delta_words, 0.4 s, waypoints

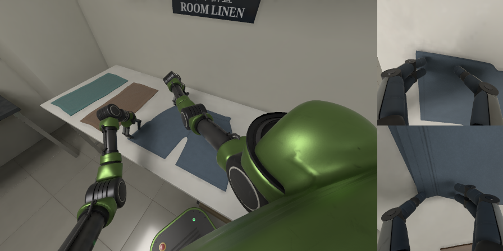R -61 658 778, 0 100 0, -62 0 -79, 55, tips 0 -36 145, 12 35 147, -12 36 146. L -332 658 495, 0 100 0, 47 0 88, 54, tips 0 36 145, 12 -35 147, -12 -35 147. Base. Head -35 50. Camera 1490, 0 77 64, 100 0 0

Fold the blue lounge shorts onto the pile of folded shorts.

R down 14t500500500i500500500m500501500 L down 13 open 1t500500500i500500500m500500500 B500500500
